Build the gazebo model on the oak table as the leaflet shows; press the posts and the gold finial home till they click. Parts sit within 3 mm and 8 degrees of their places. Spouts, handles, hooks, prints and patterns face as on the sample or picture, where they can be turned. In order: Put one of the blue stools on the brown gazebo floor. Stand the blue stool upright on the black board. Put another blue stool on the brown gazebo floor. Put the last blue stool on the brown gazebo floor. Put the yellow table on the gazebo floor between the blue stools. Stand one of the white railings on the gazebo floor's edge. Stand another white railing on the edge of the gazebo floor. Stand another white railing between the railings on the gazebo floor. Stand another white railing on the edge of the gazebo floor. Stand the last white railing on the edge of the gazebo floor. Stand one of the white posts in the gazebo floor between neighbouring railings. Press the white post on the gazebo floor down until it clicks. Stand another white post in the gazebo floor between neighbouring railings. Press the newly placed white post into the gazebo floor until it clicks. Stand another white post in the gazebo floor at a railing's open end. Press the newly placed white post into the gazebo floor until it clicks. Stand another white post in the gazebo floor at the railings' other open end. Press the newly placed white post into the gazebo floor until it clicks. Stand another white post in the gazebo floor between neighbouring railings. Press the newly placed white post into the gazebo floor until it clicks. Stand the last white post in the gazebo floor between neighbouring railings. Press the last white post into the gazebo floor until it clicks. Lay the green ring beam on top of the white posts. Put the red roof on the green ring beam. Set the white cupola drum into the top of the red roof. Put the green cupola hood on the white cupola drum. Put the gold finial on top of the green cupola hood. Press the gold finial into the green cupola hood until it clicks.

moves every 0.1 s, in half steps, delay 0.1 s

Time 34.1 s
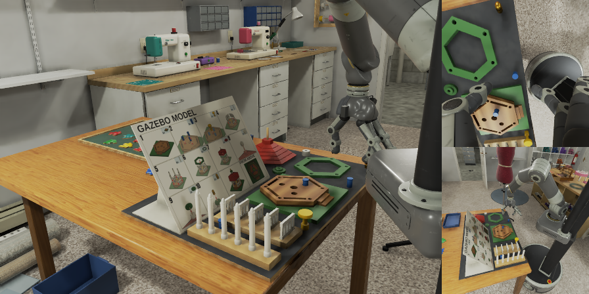C520 R598603519500600500562500421077t500442676i530621660m500542678r470624657e561474449

R500504500500494500500t500511500m500488500
R500504500500496500500t500512500m500495500
R500506500500496500500t500512500m500495500
R500506500500494500500t500512500m500497500
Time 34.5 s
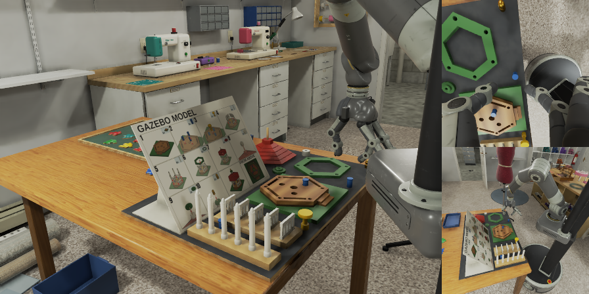C520 R598604519500600500565500424052t500453676i530621660m500528678r470624657e562474449

R500504500500494500500t500512500m500497500
R500504500500496500500t500512500
R500504500500496500500t500502499i500503497m500495499
R501506502500494500500t500503499i500501499m500491498r500497503
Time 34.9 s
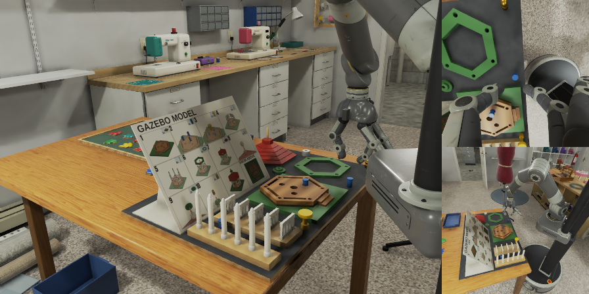C520 R598605519500600500568500427035t500467676i530621660m500526678r470624657e562474450

R501508502500494500500t500501500i500504496m500499500r500500499
R500508500500494500500t500505499i500504497m500498499r500499500
R500508500500494500500t500502500i500505495m500505501r500502498
R500508500500494500500i500504496m500501500
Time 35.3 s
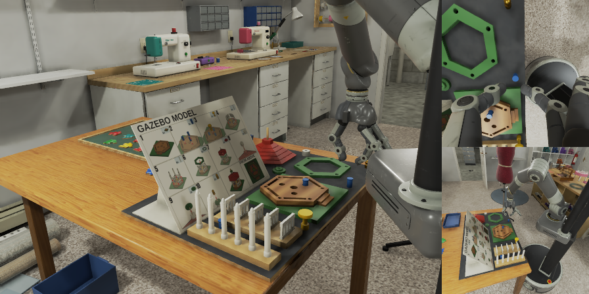C520 R598606519500600500571500430028t500470676i530620661m500521677r470623658e562475451

R500508500500494500500t500502499i500499500m500497499r500498502
R500508500500494500500t500505498i500492506m500491497r500493506
R502508499500496500500t500506498m500491497r500493506
R501508502500496500500i500492506r500492506
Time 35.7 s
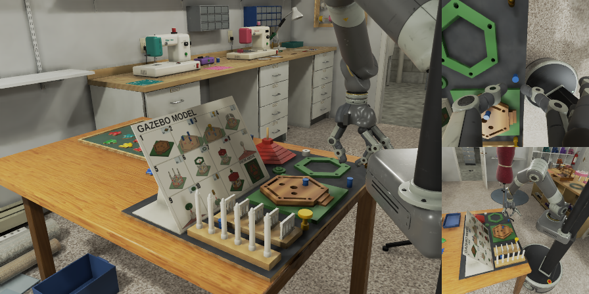C520 R598608519500600500575500433023t500472675i530621660m500519676r470622659e563475452

R500508500500494500500t500499502i500506495m500509503r500505495
R500506500t500497502i500509493
R500506500501496502500r500508494
R500506500m500504501r500503498
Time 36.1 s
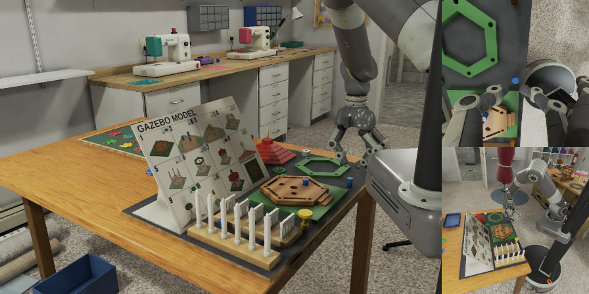C520 R598610519500600500577500436024t500474675i530621660m500521677r470621659e563476454

R502506499r500501500
R500506500
R500504500
R500504500
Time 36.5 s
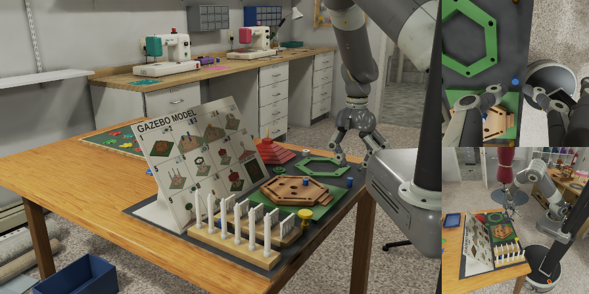C520 R598611519500600500578500437028t500473675i530624657m500524678r470625657e563476455

R500506500
R500506500
R500504500
R500504500
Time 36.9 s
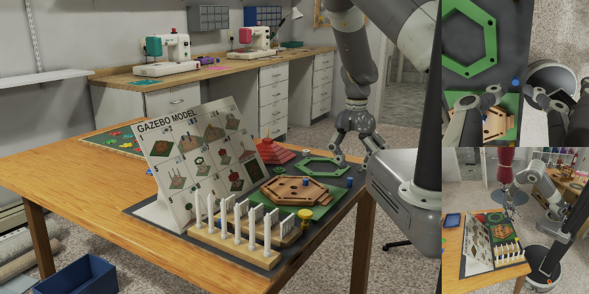C520 R598613519500600500578500437028t500473675i530624657m500525678r470625657e563477455

R500506500
hold
hold
hold
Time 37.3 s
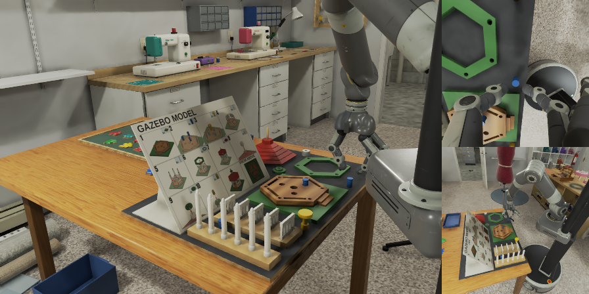C520 R598614519500600500578500437028t500473675i530624657m500525678r470625657e563477456

R499508498
R499518496
R499526496
R497530497
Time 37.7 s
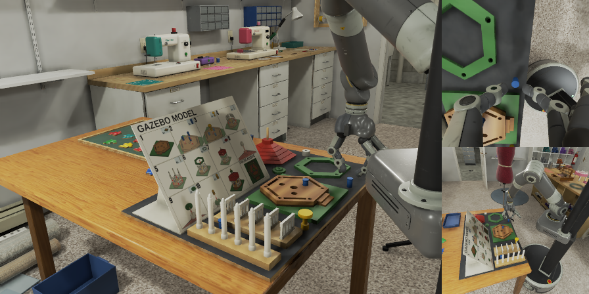C520 R598616519500600500578500437028t500473675i530624657m500525678r470625657e563478457

R499526498
R500520500
R500510500
hold
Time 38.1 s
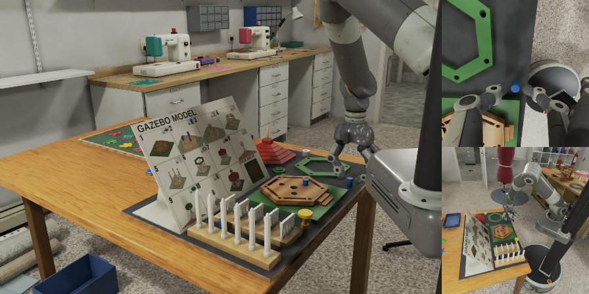C520 R598622518500600500578500437028t500473675i530624657m500525678r470625657e562481460

hold
R500500500t500504500m500495500
hold
Rm500495500
Rt500504500m500495500
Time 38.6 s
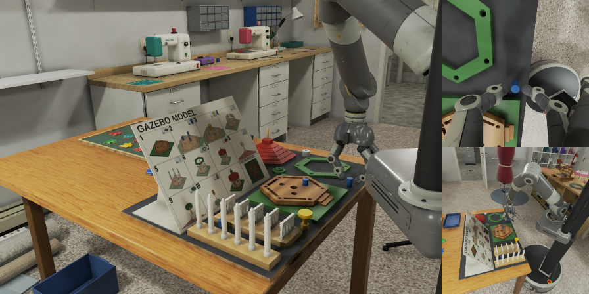C520 R598622518500600500578500437023t500475675i530624657m500521678r470625657e562481460

Rt500504500m500495500
Rt500504500m500495500
Rt500501500m500498499
Rt500502499i500495504m500494497r500497503
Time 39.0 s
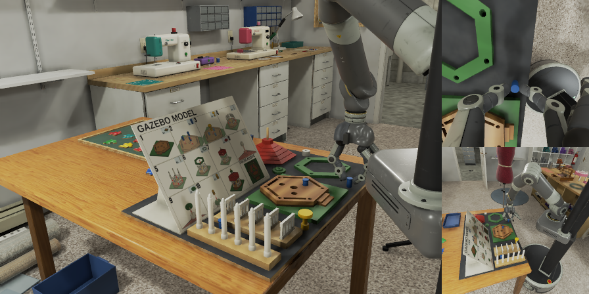C520 R598622518500600500578500437016t500478676i530624657m500518679r470625657e562481460

Ri500493506r500493506
Rt500504499i500492506m500493498r500492506
Ri500492506m500494499r500493505
Ri500492506r500493505
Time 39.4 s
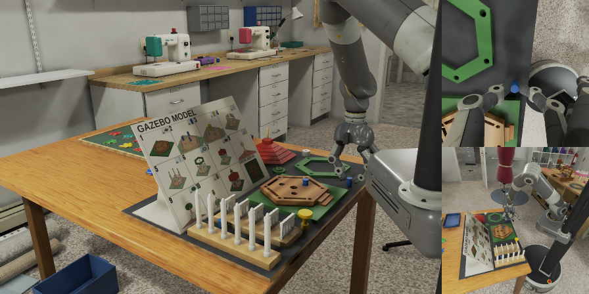C520 R598622518500600500578500437015t500478676i530618662m500517678r470619662e562481460

Ri500494505r500492505
R500494500i500493504m500494498r500492505
R500484500i500494504r500493504
R493468496
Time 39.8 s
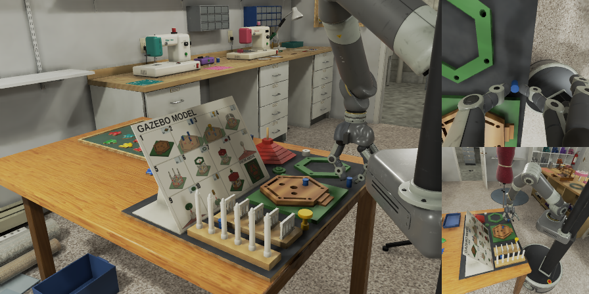C520 R598621518500600500578500437015t500478676i530610668m500517678r470609668e562481460

R483450490
R462450482
R438464470499498498500e473486433
R421480462e466494429
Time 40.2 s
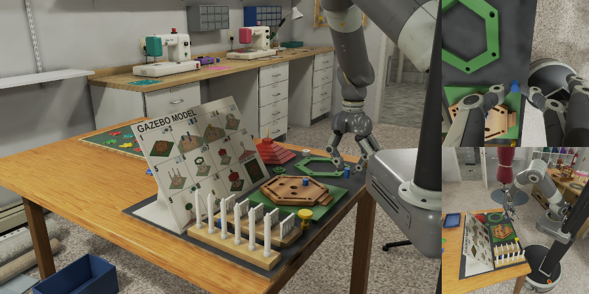C520 R593612516499600500578501437015t500478676i530606671m500517678r470606670e562475451

R412488458
R411492456
R413494456
R412494458498500501500
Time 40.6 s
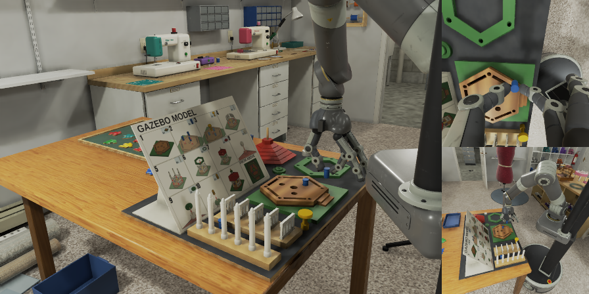C520 R575608507500600500578500438015t500478676i530606671m500517678r470606670e555474435

R414492460
R426496465
R443504472
R464514483
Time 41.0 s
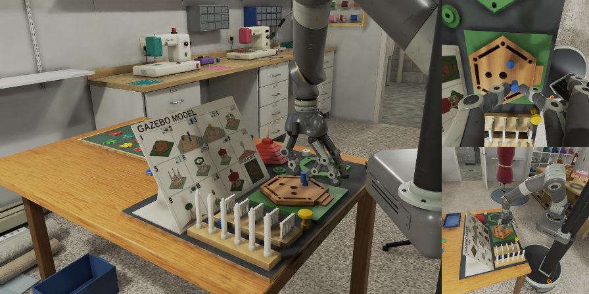C520 R556607498501600500578499437015t500478676i530606671m500517678r470606670e551475423

R483522492
R495518497500500500500
R500508500
hold
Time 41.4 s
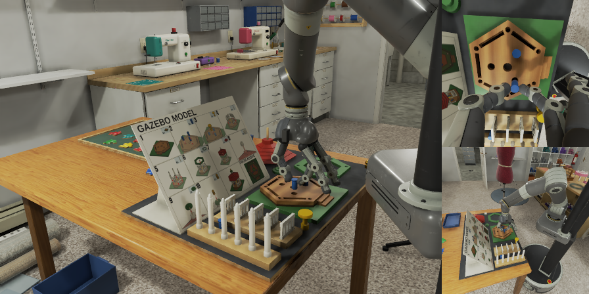C520 R551611496501600500578499437015t500478676i530606671m500517678r470606670e548477421

hold
R502508499
R501516498
R499520498
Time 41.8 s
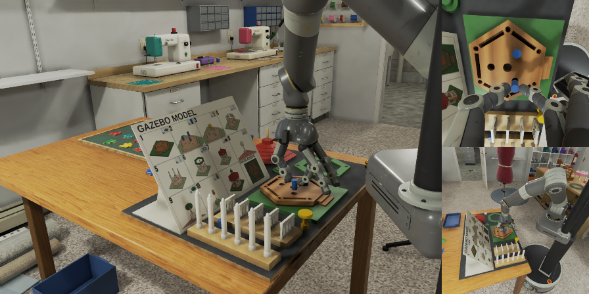C520 R551612496501600500578499437015t500478676i530606671m500517678r470606670e548478421

R499518498
R500516500
R500514500
R500508500
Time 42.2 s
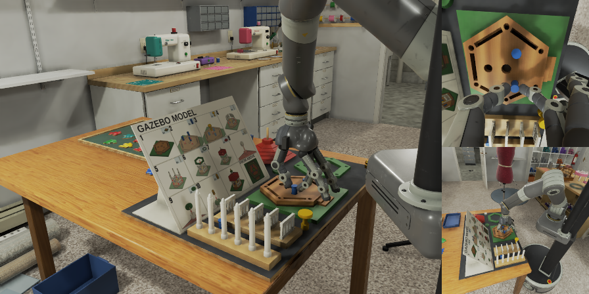C520 R551616495501600500578499438015t500478676i530606671m500517678r470606670e546480423

hold
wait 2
Rt500503499m500495498
Rt500501500m500498500
Rt500499500m500501500
